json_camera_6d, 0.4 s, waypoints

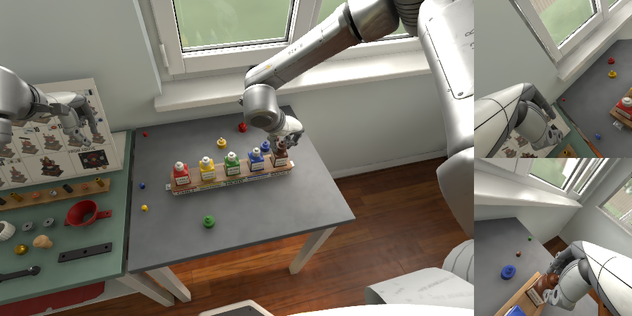R 139 -38 731, -1 62 78, 88 -37 30, 27, tips 15 28 134, 26 70 135, 7 72 135, -11 45 61. L -358 -56 566, 0 63 78, 2 78 -63, 13, tips 15 -30 134, 16 -71 135, 7 -47 80, -11 -44 71. Base. Head -13 51. Camera 656, 0 -63 -78
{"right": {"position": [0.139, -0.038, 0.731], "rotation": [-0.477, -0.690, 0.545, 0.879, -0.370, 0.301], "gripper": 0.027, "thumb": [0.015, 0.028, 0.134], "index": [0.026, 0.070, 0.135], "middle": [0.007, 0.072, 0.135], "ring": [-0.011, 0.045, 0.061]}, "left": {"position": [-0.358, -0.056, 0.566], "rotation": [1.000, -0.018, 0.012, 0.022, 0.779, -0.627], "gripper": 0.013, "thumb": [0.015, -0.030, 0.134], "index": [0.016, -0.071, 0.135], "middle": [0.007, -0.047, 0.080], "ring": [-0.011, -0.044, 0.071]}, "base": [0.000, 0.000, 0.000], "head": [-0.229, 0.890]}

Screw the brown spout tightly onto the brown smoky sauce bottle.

{"right": {"position": [0.138, -0.037, 0.733], "rotation": [0.444, -0.698, 0.561, 0.896, 0.350, -0.274], "gripper": 0.012, "thumb": [0.016, 0.047, 0.128], "index": [0.024, 0.061, 0.132], "middle": [0.006, 0.063, 0.132], "ring": [-0.011, 0.047, 0.060]}, "left": {"position": [-0.358, -0.056, 0.566], "rotation": [1.000, -0.019, 0.011, 0.021, 0.778, -0.628], "gripper": 0.013, "thumb": [0.015, -0.030, 0.134], "index": [0.017, -0.070, 0.136], "middle": [0.007, -0.047, 0.080], "ring": [-0.011, -0.044, 0.070]}, "base": [0.000, 0.000, 0.000], "head": [-0.228, 0.890]}
